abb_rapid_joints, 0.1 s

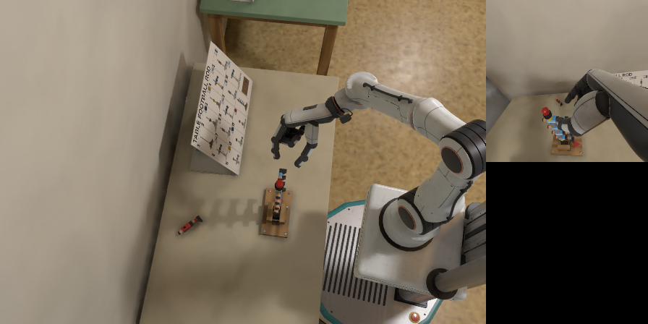R joints 48 -2 136 -92 -73 132, 455 -87 406, 10 69 -72, 99 -14 1, 26, tips 22 34 177, 21 100 178, 9 61 105, -14 58 94, -30 56 83. Torso joints 589. Base. Camera 404 454 1759, 12 -34 -93, -97 -25 -4
MoveAbsJ [48.0,-2.0,135.8,-91.9,-73.0,131.8], vmax, fine, tool0;
g_MoveTo 25.8;
Set_thumb [21.5,33.6,177.0];
Set_index [21.2,100.2,178.4];
Set_middle [9.1,61.3,104.6];
Set_ring [-14.2,57.5,93.6];
Set_little [-30.3,55.7,82.8];
Set_torso [589.0];
Set_base [0.0,0.0,0.0];

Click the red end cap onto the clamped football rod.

MoveAbsJ [50.2,-1.1,132.6,-93.4,-76.1,134.6], vmax, fine, tool0;
g_MoveTo 25.6;
Set_thumb [21.7,33.3,176.5];
Set_index [21.1,99.9,178.1];
Set_middle [9.0,61.6,105.1];
Set_ring [-14.2,57.5,93.3];
Set_little [-30.4,55.7,84.5];
Set_base [0.0,0.2,0.0];
